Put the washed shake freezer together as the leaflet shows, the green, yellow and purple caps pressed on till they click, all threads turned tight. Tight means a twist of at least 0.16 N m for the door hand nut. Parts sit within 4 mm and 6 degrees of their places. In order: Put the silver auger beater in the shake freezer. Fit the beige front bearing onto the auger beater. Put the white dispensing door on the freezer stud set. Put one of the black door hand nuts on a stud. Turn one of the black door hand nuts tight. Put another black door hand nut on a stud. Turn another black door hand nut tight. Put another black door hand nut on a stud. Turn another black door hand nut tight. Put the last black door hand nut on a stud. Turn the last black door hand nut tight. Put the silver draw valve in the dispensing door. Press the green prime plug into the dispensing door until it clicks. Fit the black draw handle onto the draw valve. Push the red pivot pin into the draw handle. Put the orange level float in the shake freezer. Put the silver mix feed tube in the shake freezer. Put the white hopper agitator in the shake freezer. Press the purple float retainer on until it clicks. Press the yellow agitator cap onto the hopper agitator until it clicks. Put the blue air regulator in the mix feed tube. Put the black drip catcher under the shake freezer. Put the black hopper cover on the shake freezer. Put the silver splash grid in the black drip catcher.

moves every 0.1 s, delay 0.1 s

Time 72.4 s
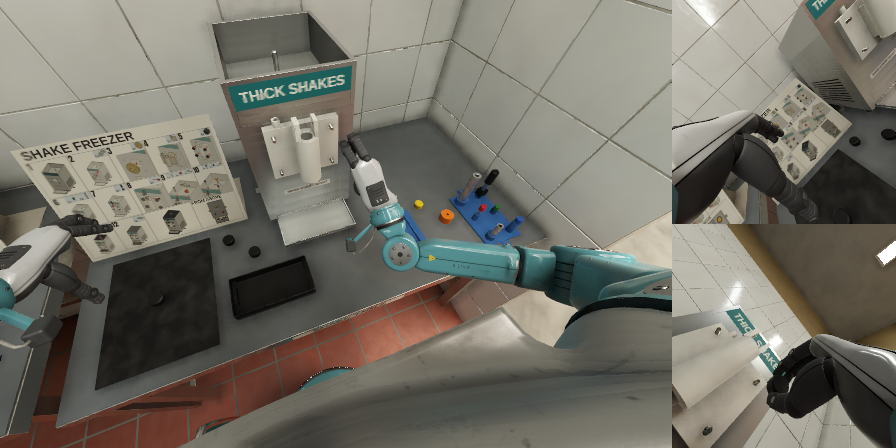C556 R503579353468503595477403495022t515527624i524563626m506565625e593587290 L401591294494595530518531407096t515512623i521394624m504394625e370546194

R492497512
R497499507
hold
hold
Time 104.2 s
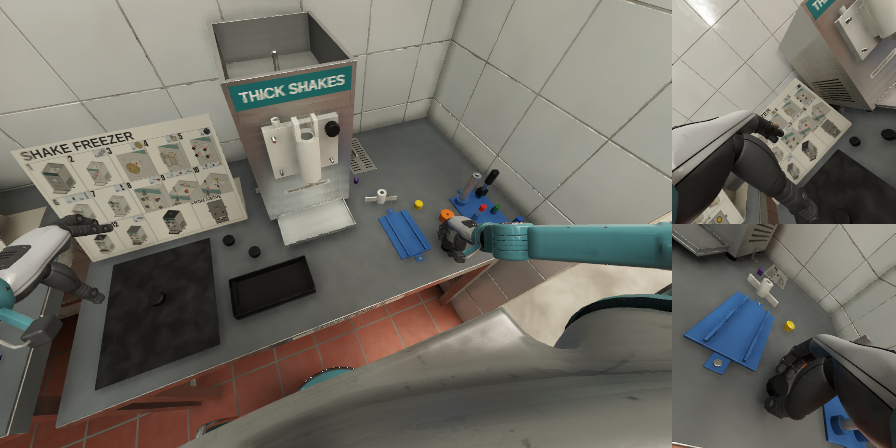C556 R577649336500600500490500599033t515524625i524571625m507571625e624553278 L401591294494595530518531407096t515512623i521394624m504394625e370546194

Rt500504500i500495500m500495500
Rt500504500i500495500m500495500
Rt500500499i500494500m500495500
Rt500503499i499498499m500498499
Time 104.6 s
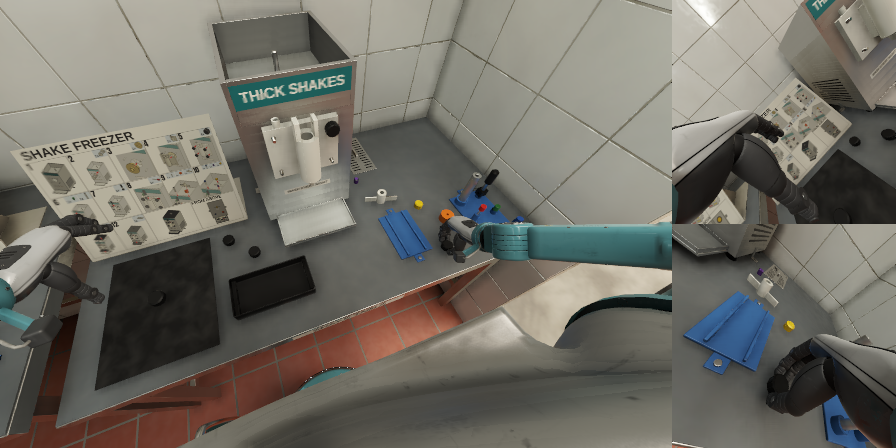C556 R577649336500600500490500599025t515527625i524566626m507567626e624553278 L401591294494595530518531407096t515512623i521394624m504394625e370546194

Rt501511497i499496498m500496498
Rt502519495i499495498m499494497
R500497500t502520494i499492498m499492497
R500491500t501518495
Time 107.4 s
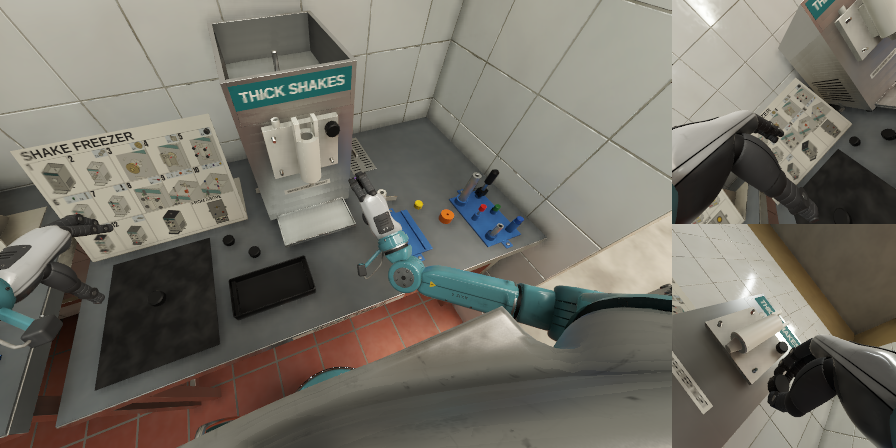C556 R508603350468512594475403504022t514529624i524565625m506566625e590597276 L401591294494595530518531407096t515512623i521394624m504394625e370546194

R477492517510497501500
R486496516505498500500
R494499510502499500500
R499500505
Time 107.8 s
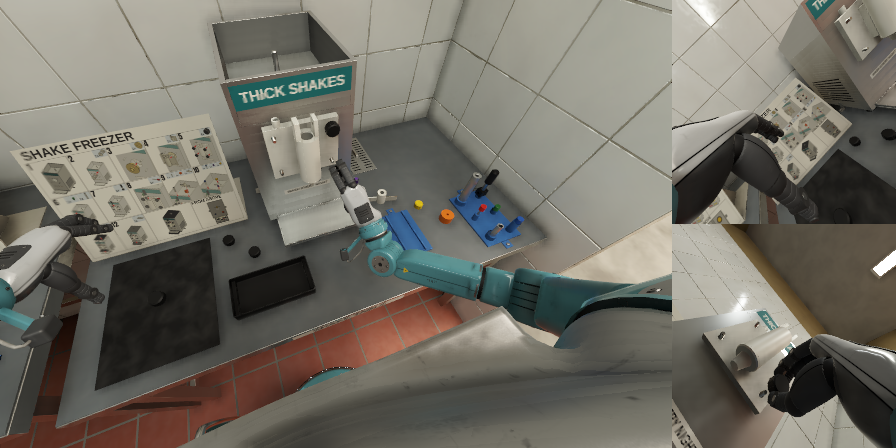C556 R500600356464500593476403490022t514529624i524565625m506566625e583598282 L401591294494595530518531407096t515512623i521394624m504394625e371546194

hold
hold
hold
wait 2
R499500504
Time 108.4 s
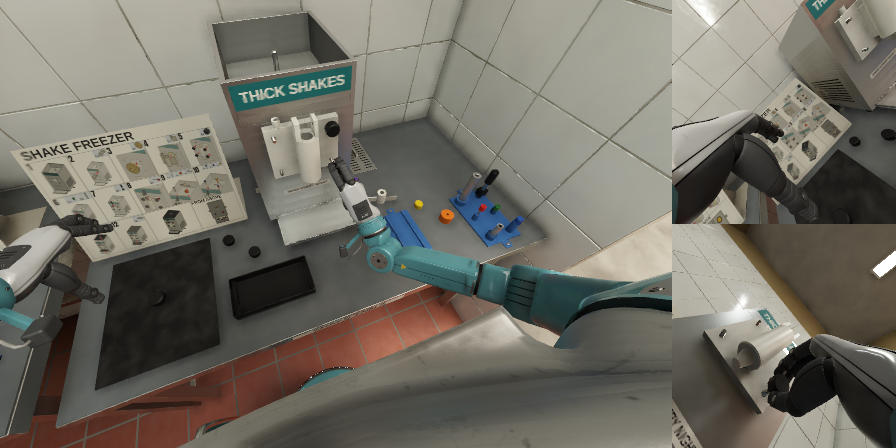C556 R499600357464499593476403490022t514529624i524565625m506566625e582598283 L401591294494595530518531407096t515512623i521394624m504394625e370546194

R497501507499501500500
R497501508
R497501508
R498500507
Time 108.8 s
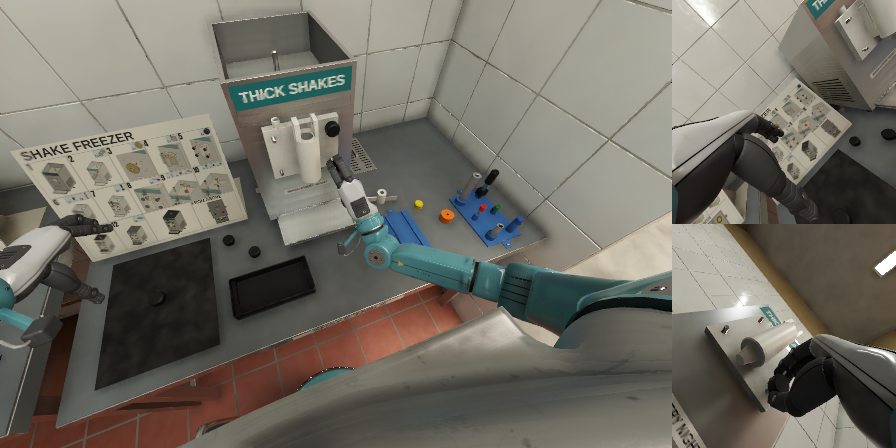C556 R498600360465500594476403491022t514529624i524565625m506566625e580598284 L401591294494595530518531407096t515512623i521394624m504394625e370546194

R498500505
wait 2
R500500500
hold
R500500501
R499500503
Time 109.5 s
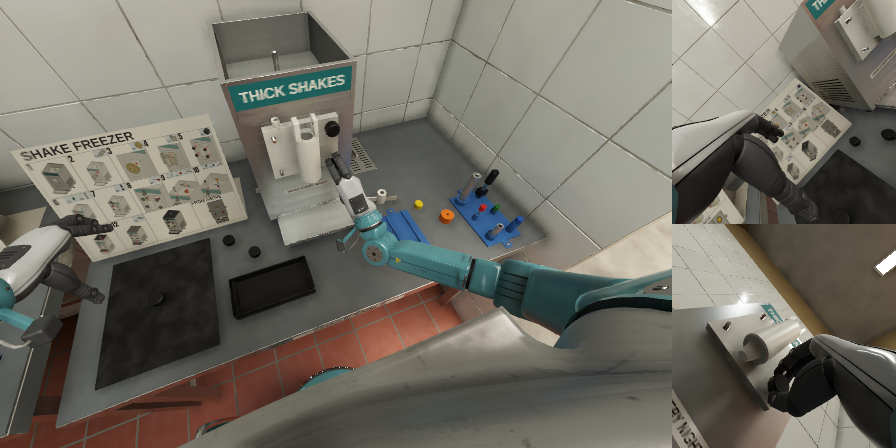C556 R498600362465500594476403491022t514529624i524565625m506566625e579598285 L401591294494595530518531407096t515512623i521394624m504394625e370546194

R498500504500500502500
R499500503496500510500
R500500502492500520500
R500500502491500525500t503517495i498492498
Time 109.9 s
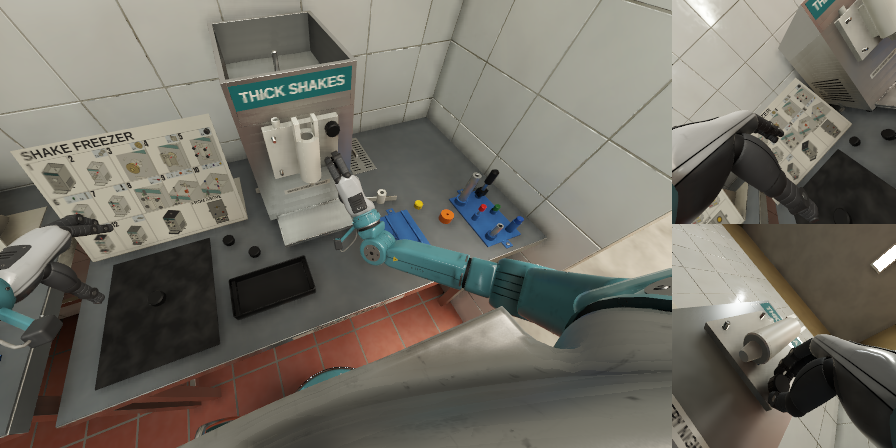C556 R497600363465500594486401495022t514529624i524565625m506566625e575599284 L401591294494595530518531407096t515512623i521394624m504394625e370546194

R500500502491500526500
R500500502490500526500
R500500502490500524500
R500501502494501515500
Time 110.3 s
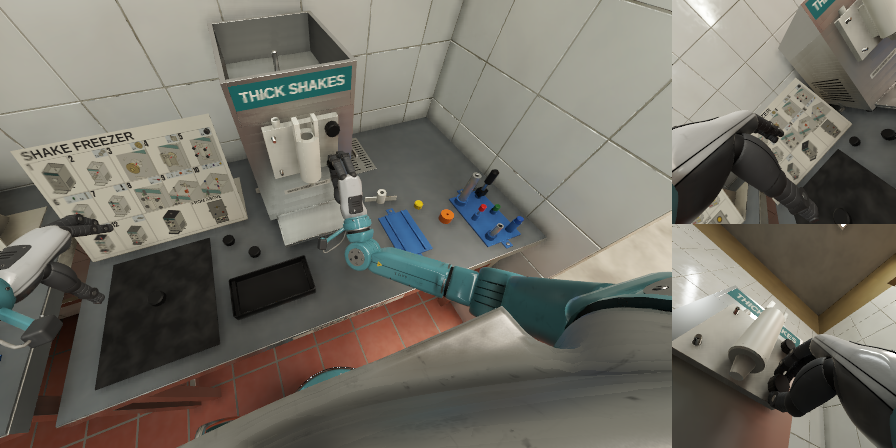C556 R497600363464500593523403509022t515529624i524565625m506565625e567602281 L401591294494595530518531407096t515512623i521394624m504394625e370546194

R500501502498501506500
hold
hold
Rt501508498i499495499m500496498
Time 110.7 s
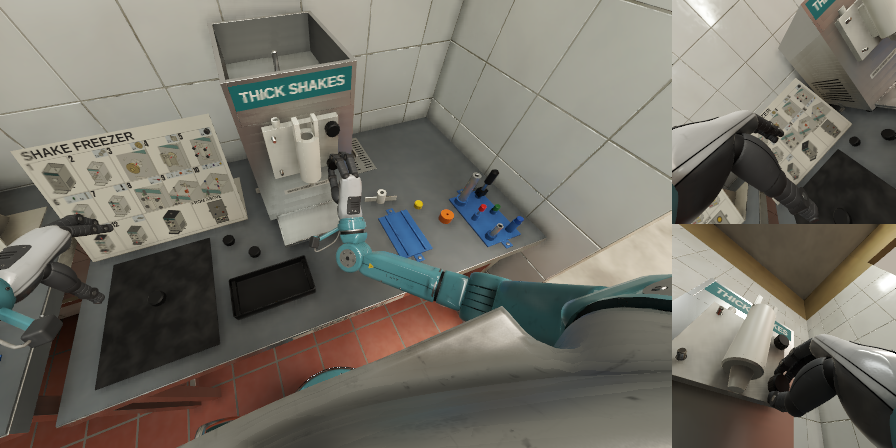C556 R497600363465500594532406512024t515528624i524566625m506566625e566603281 L401591294494595531518531407096t515512623i521394624m504394625e370546194

Rt499500500i500499500m500499500
Rt500499500i500501500m500501500
Rt500499500i500502500m500502500
Rt500498500i500502500m500502500
Rt500497500i500503500m500503500
Rt500496500i500504500m500503500
hold
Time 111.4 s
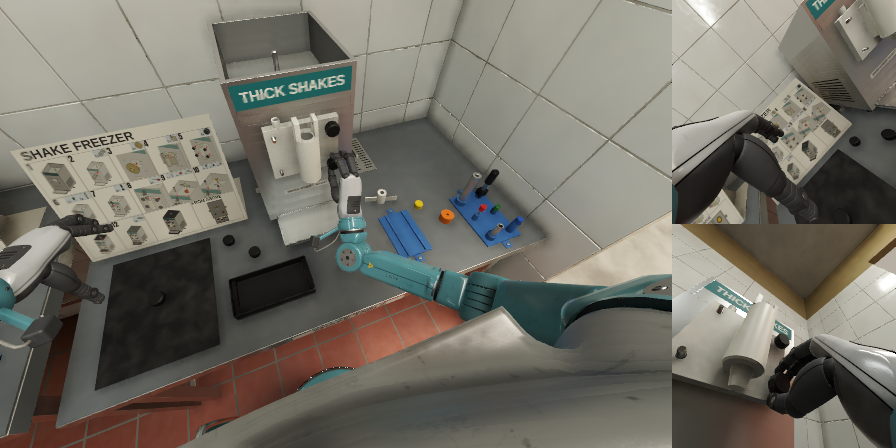C556 R497600363465500594532406512029t515525624i524569625m506569625e566603281 L401591294494595530518531407096t515512623i521394624m504394625e370546194

Ri500501500m500502500
hold
R502497499t500499500
R504492497
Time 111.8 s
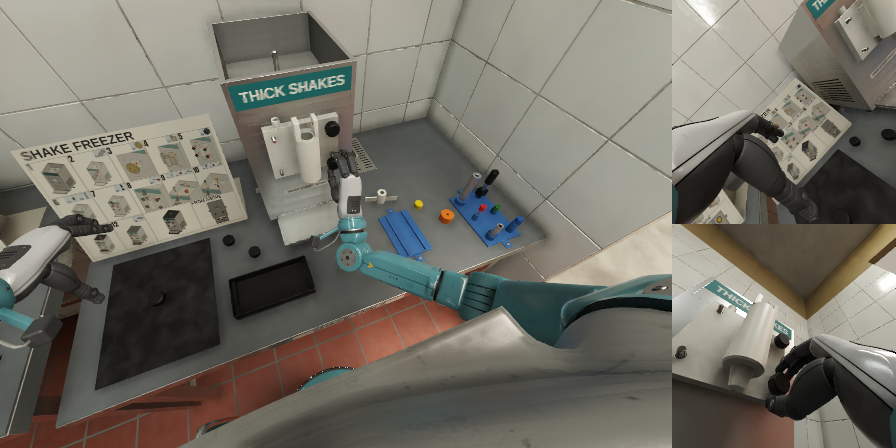C556 R498600363465500594532406512034t515523624i524571625m506571625e566603281 L401591294494595530518531407096t515512623i521394624m504394625e370546194

R503489496m501500500
R498488497t501500500i500501500
R496487498
R497486498t503507500
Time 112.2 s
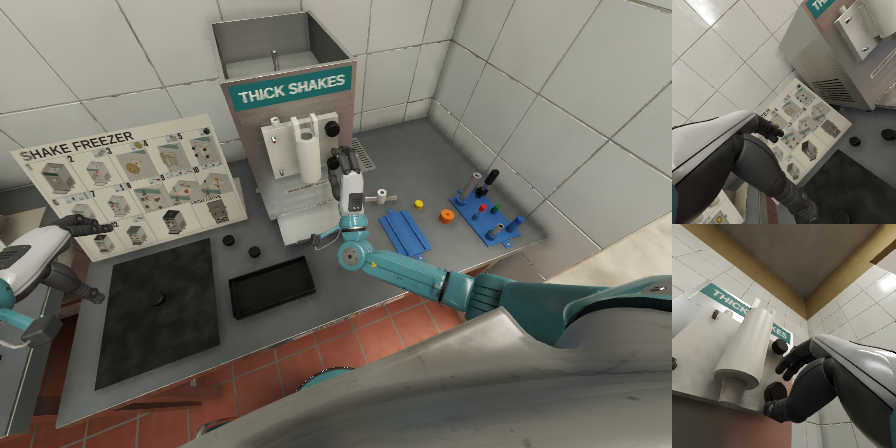C556 R497595362465501594531406512043t513513625i524572625m507571625e568603280 L401591294494595530518531407096t515512623i521394624m504394625e370546193

R501487500t503511499
R506488502t501514499
R510491503t498516498
R513496505500500500500t495515498
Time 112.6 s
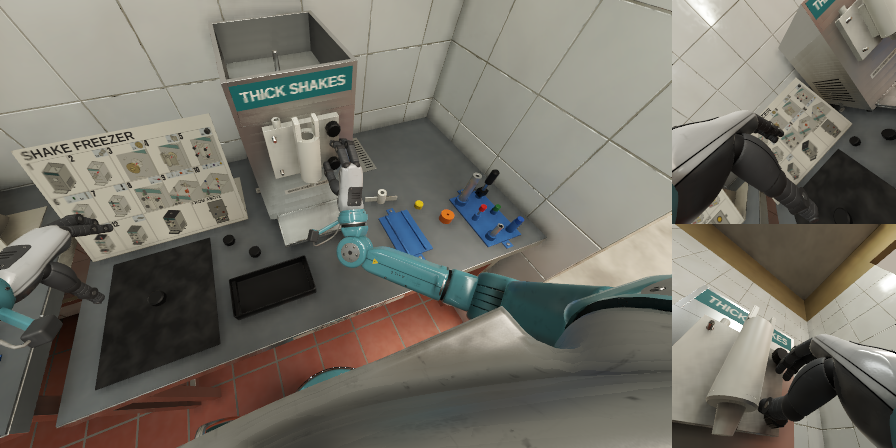C556 R498590362464500593532406512036t522521624i524572625m507571625e570602281 L401591294494595531518531407096t515512623i521394624m504394625e371546194

R513503506t492509499
R512508505t491503499
R507511503t493497500
R503513502t495494501
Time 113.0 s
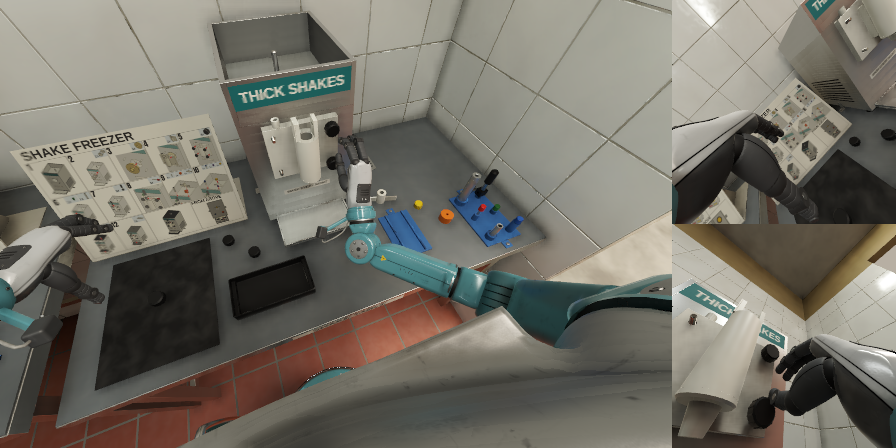C556 R502592363464500593532406512024t514533622i524572625m507571625e573602281 L401591294494595530518531407096t515512623i521394624m504394625e370546194

R499513501t497491502
R495512499t500488503
R490508497t503487502
R487505496t505487502
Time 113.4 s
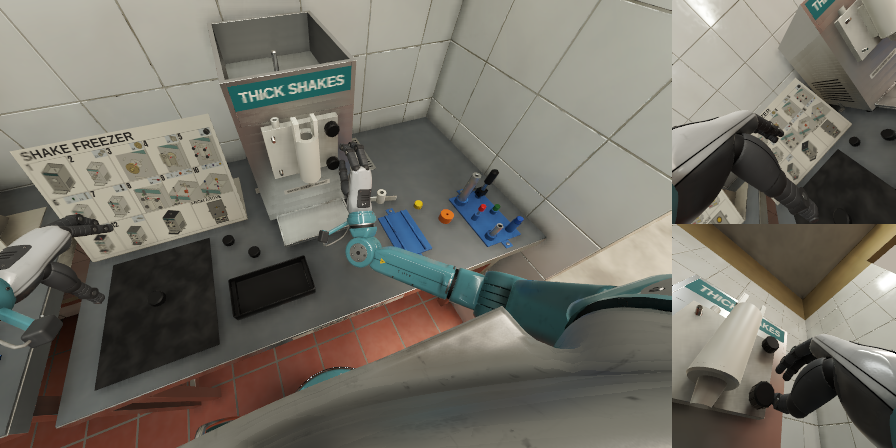C556 R502596363465500594532406512030t507527623i524572625m507571625e571602281 L401591294494595530518531407096t515512623i521394624m504394625e370546194

R486500495t508489502
R487495496t511493501
R490491497t511499501
R495488498t509505500
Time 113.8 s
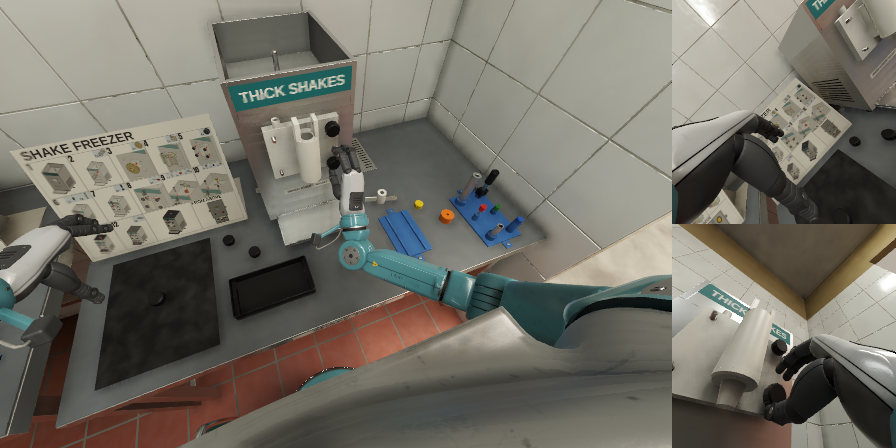C556 R497594362464500593532406512045t517512625i524572625m507571625e568603280 L401591294494595530518531407096t515512623i521394624m504394625e371546194

R501489500t505508500
R505490502t502509499
R509492503t499510499
R512496504t497511499
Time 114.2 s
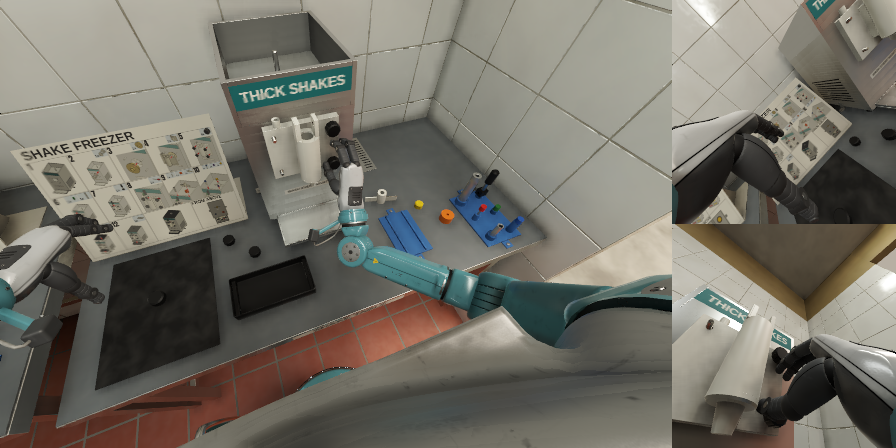C556 R498591362464500593532406513041t524516625i524572625m507571625e570602281 L401591294494595530518531407096t515512623i521394624m504394625e371546194

R513501505t495510499
R513507506t493506500
R510512505t491500500
R505515504t488495501
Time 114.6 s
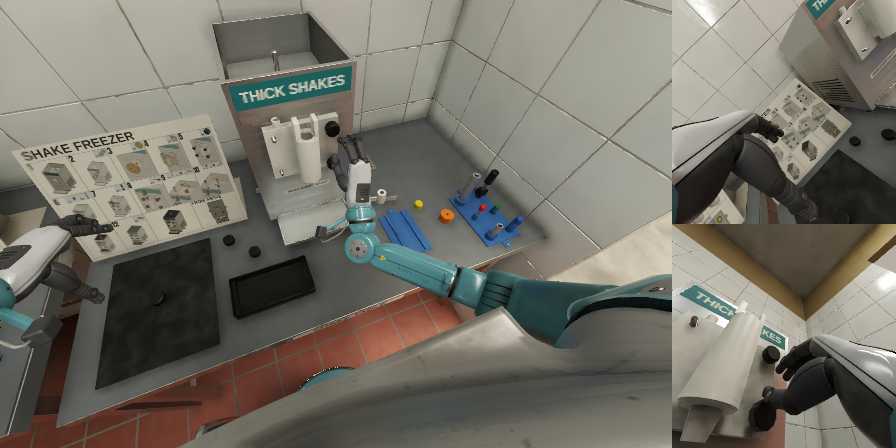C556 R502591364464499593533406512024t523533622i524572625m507571625e573602281 L401591294494595531518531407096t515512623i521394624m504394625e370546194

R499515502t487490501
R494514500t490486502
R490511498t495483503
R487507497t500483503
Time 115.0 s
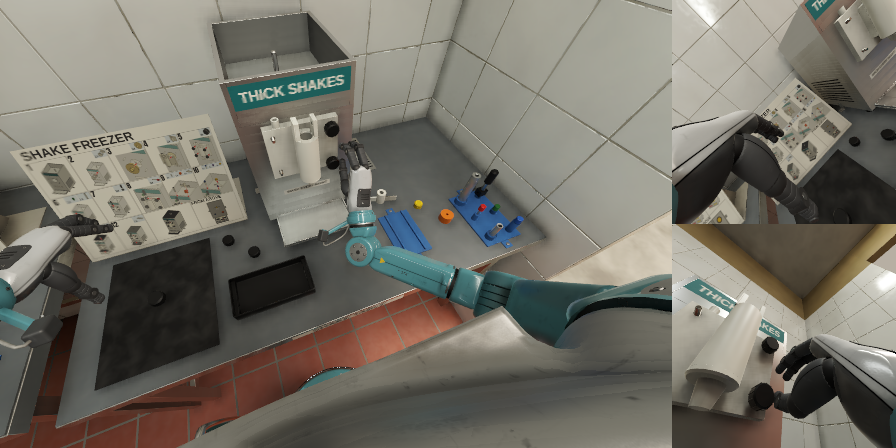C556 R501596363465500594532406512029t506528622i524572625m507571625e571602281 L401591294494595530518531407096t515512623i521394624m504394625e370546194

R487501496t504486502
R488496496t507492501
R491492497t509498501
R496489498t509503501
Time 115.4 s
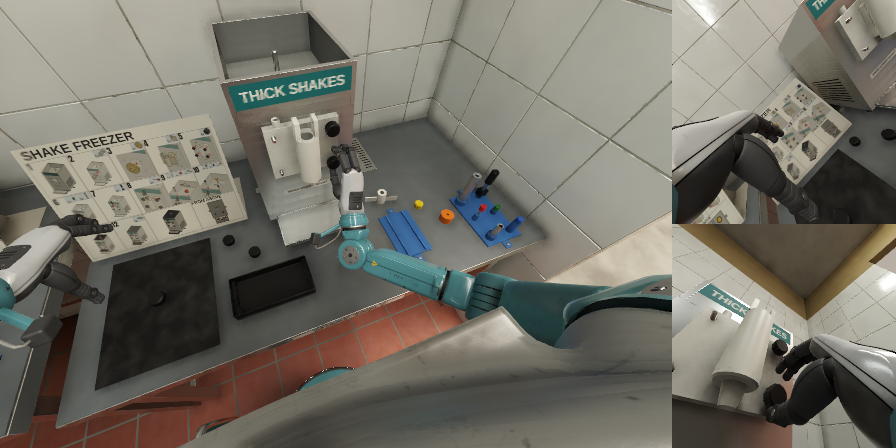C556 R497595362464500593532406512046t510511624i524572625m507571625e568603280 L401591294494595530518531407096t515512623i521394624m504394625e370546193

R501488500t508507500
R505489502t506511500
R509492503t503515499
R512496504t498517499
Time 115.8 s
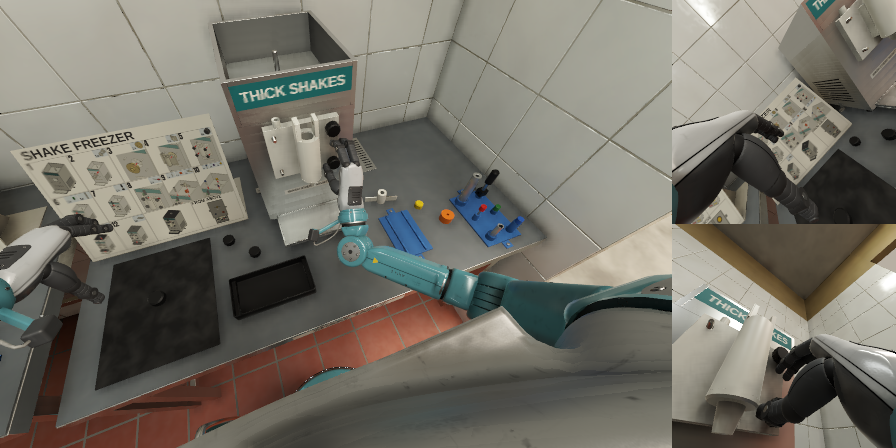C556 R498591362464500593532406513045t523512625i524572625m507571625e570602281 L401591294494595531518531407096t515512623i521394624m504394625e371546194

R514501505t496516499
R513507506t494510499
R511511505t489505499
R506514503t489498500
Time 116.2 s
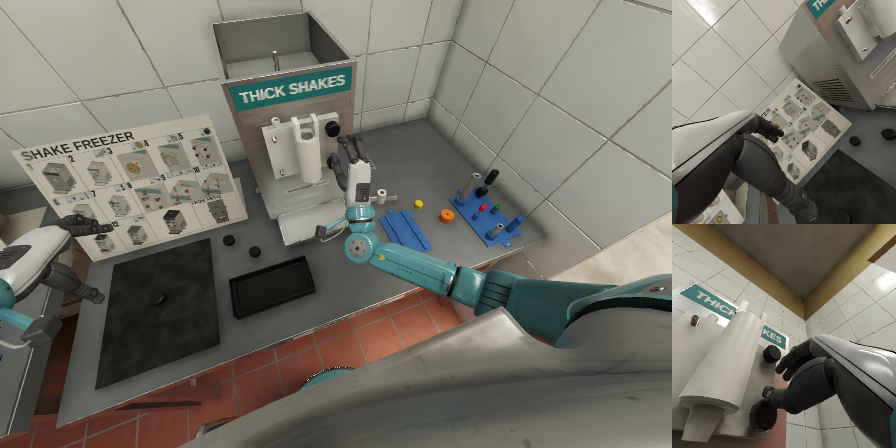C556 R502591364464499593533406512024t522533622i524572625m507571625e572601281 L401591294494595531518531407096t515512623i521394624m504394625e370546194

R500515501t489492501
R495515500t491488502
R490512498t495485503
R487507497t500482503
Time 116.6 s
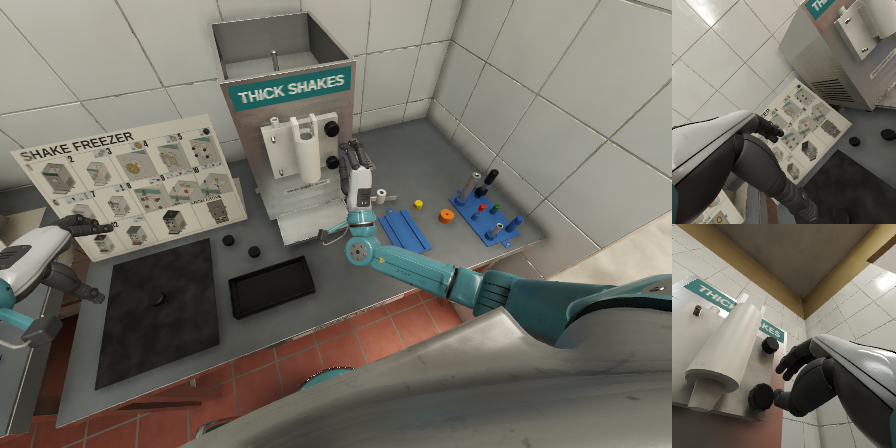C556 R501596364465500594532406512026t507531622i524572625m507571625e570602281 L401591294494595530518531407096t515512623i521394624m504394625e370546194

R486502496t503484503
R487496496t507489502
R490494496t511495501
Rt513501501
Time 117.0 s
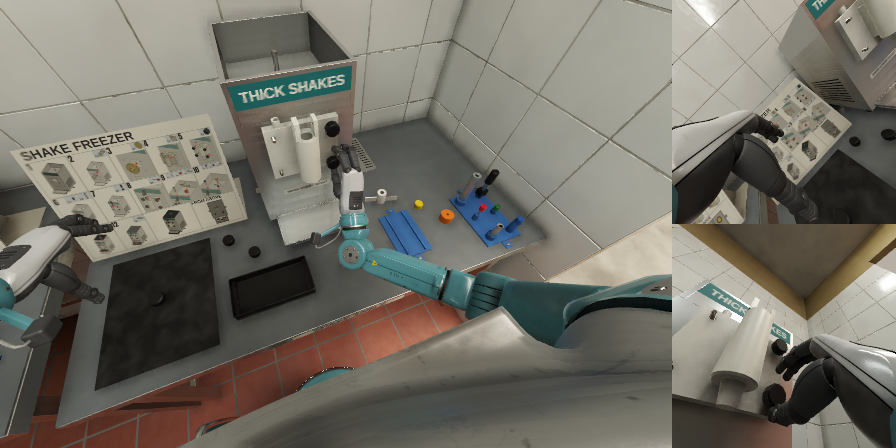C556 R497595362465500593532406512046t507511624i524572625m507571625e568603280 L401591294494595530518531407096t515512623i521394624m504394625e370546193

Rt512506500
Rt508509500
Rt504509499
Rt501509499
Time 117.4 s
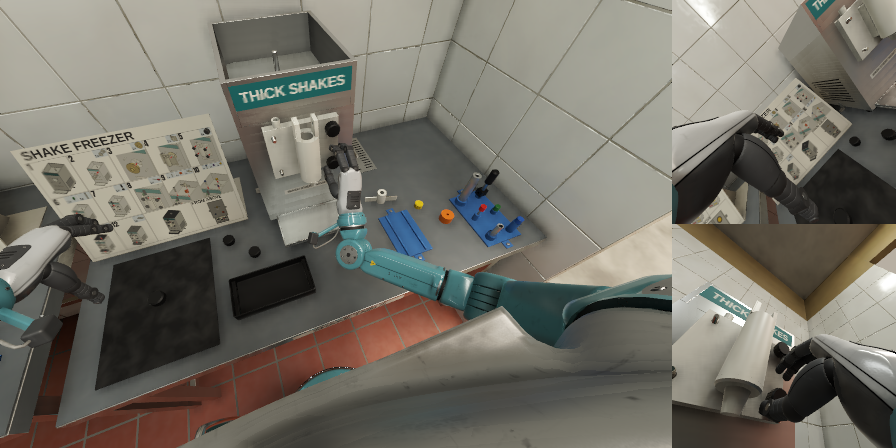C556 R497595362464500593532406512041t520516625i524572625m507571625e568603280 L401591294494595530518531407096t515512623i521394624m504394625e370546193

R500499500t499509499
R501495500t497509499
R501491501t496509499
R504489502t495509499
R508490503t494510499
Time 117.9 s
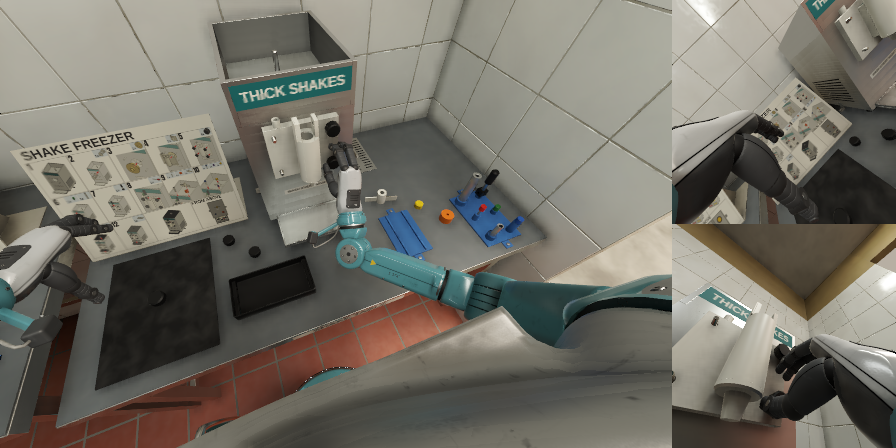C556 R496593362464500593532406513038t520519625i524572625m507571625e568602281 L401591294494595530518531407096t515512623i521394624m504394625e371546194

R512494504t493508499
R513500505t491505499
R512505505t491500500
R510509505t493495501
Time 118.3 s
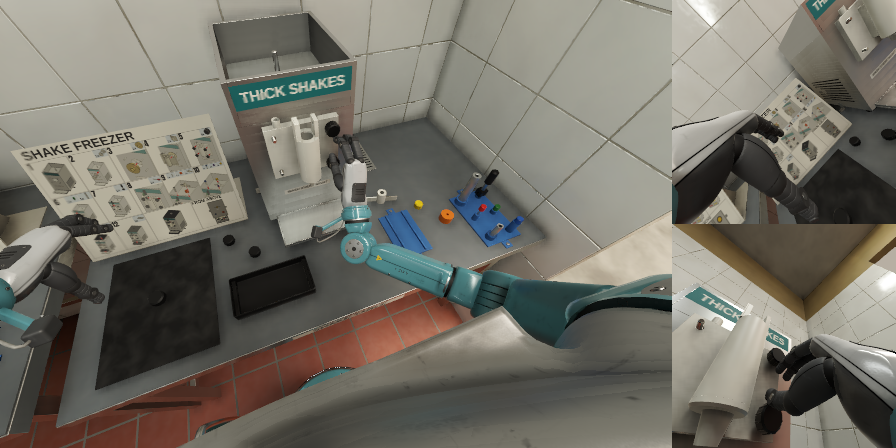C556 R500590363464500593533406512025t516532623i524572625m507571625e572602281 L401591294494595531518531407096t515512623i521394624m504394625e370546194

R505512503t496492501
R501513501t498490501
R496512499t500489501
R492510498t503489502
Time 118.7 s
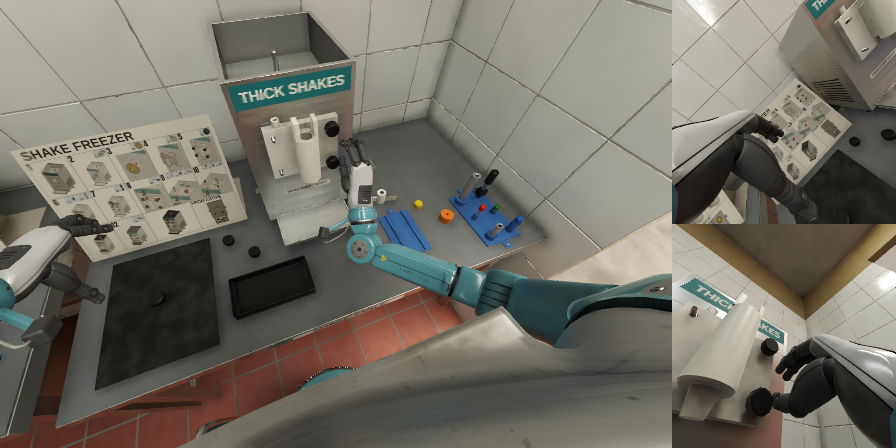C556 R503594364464500593532406512029t509528623i524572625m507571625e571602281 L401591294494595530518531407096t515512623i521394624m504394625e370546194

R489507496t505490502
R487502495t507492502
R487497495t509495501
R489493496t509500500
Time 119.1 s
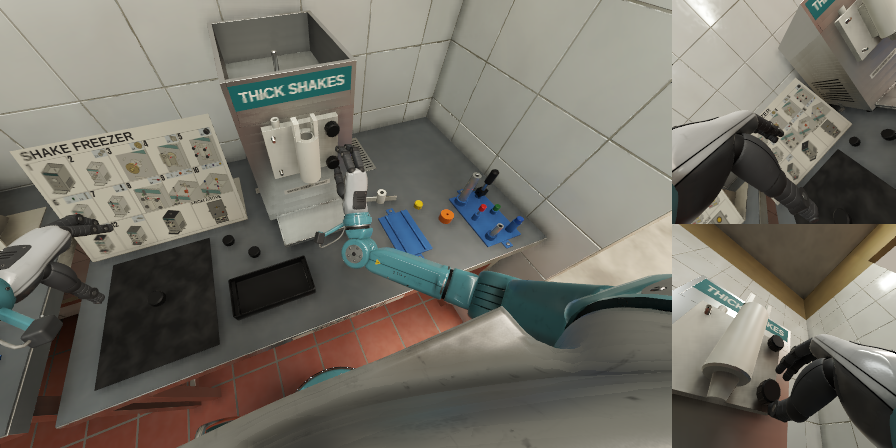C556 R499597363465500594532406512042t510515625i524572625m507571625e568602281 L401591294494595530518531407096t515512623i521394624m504394625e370546193

R493489498t508504500
R498488499t505507500
R504489501t503509499
R507490503t501511499
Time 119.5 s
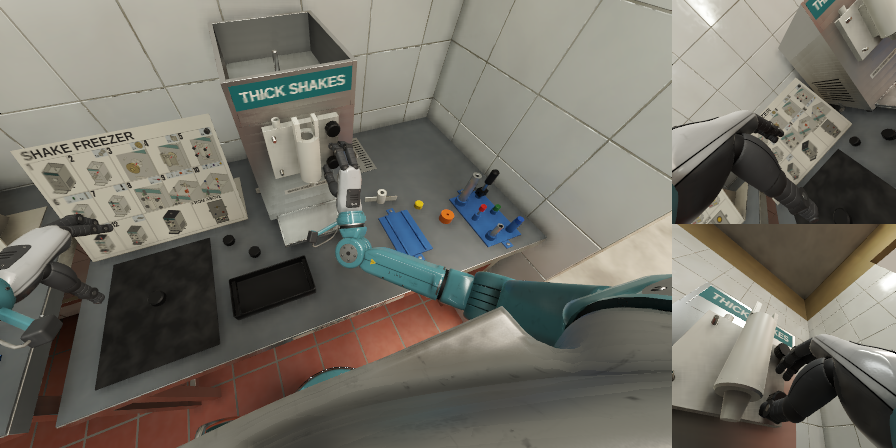C556 R497593362464500593532406513044t519513625i524572625m507571625e569602281 L401591294494595530518531407096t515512623i521394624m504394625e370546193

R510494504t497512499
R513498505t495511499
R514504505t493508499
R512510506t491502500
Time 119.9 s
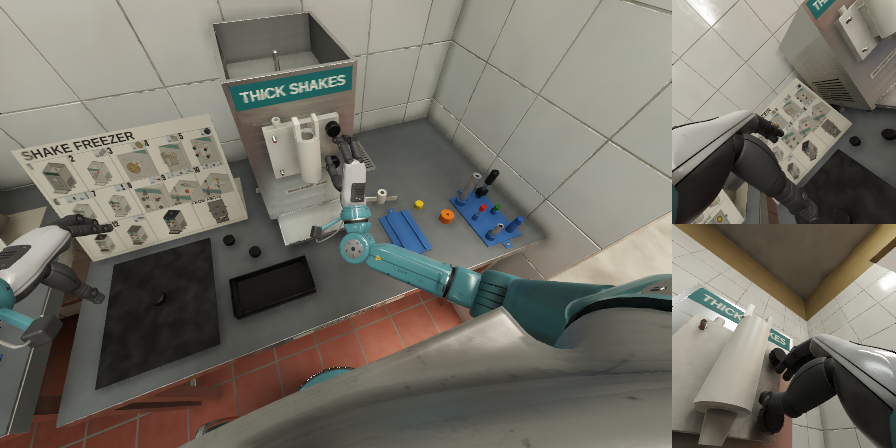C556 R500590364464500593533406512030t524527624i524572625m507571625e572602282 L401591294494595531518531407096t515512623i521394624m504394625e371546194

R507514504t490497500
R502515502t490492501
R497515500t492488502
R492513499t495485503
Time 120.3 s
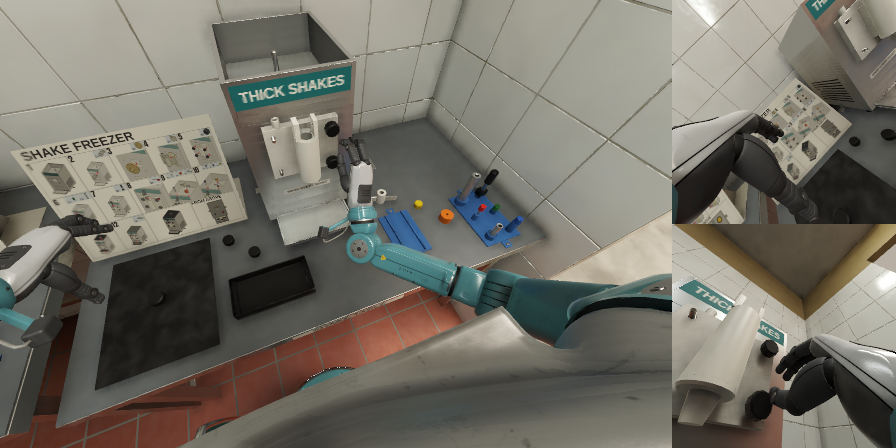C556 R503594364465500593532406512023t513534621i524572625m507571625e572602281 L401591294494595530518531407096t515512623i521394624m504394625e370546194

R488509497t499484503
R486504496t503486502
R487498496t507490501
R489493496t510496501
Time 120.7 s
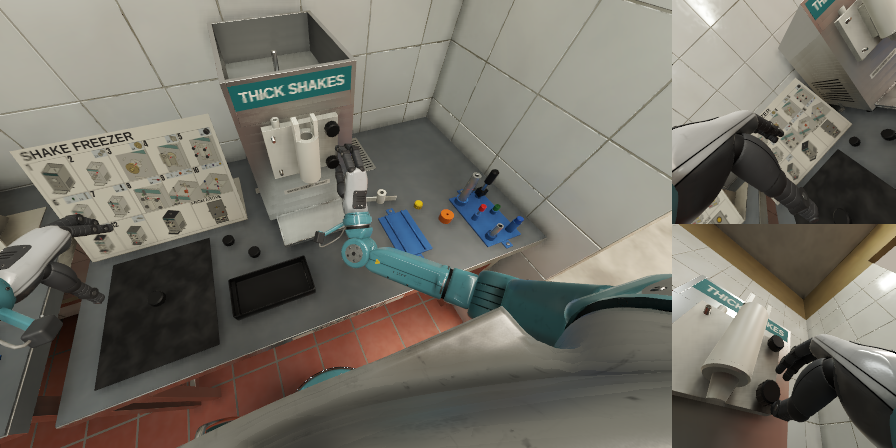C556 R499597363465500594532406512040t506517624i524572625m507571625e568602281 L401591294494595530518531407096t515512623i521394624m504394625e370546193

R493490497t510501501
R498488499t510506501
R503489501t506510500
R507491502t503513499
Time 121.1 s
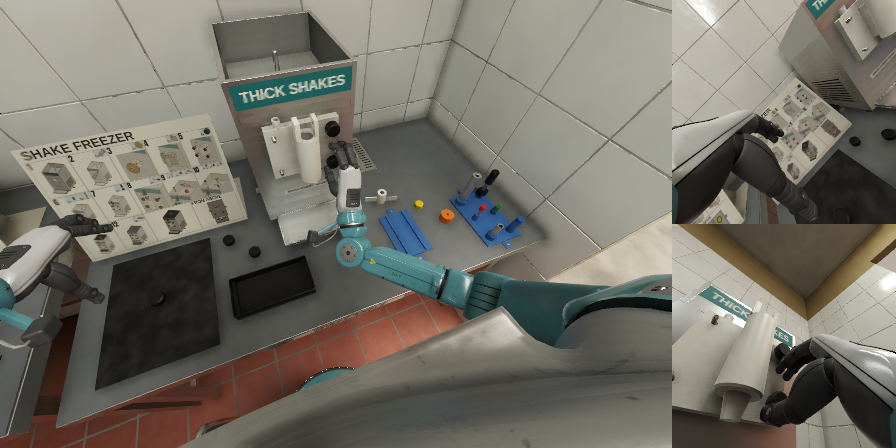C556 R497592362464500593532406513046t520511625i524572625m507571625e568602281 L401591294494595530518531407096t515512623i521394624m504394625e371546194

R510495504t499514499
R513497505t497516498
R514503506t495513498
R514507506t492512498
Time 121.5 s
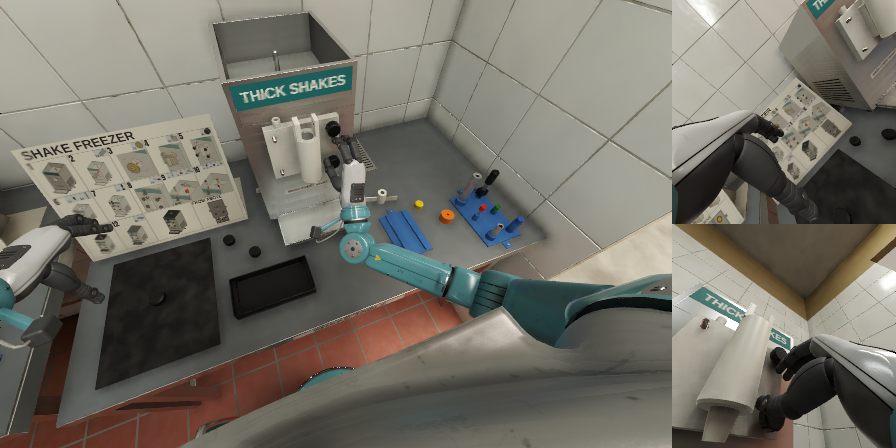C556 R500590364464500593533406512032t527525623i524572625m507571625e571602282 L401591294494595531519531407096t515512623i521394624m504394625e371546194

R510513505t490504500
R503516502t488497501
R497515500t489492502
R492513499t491487503
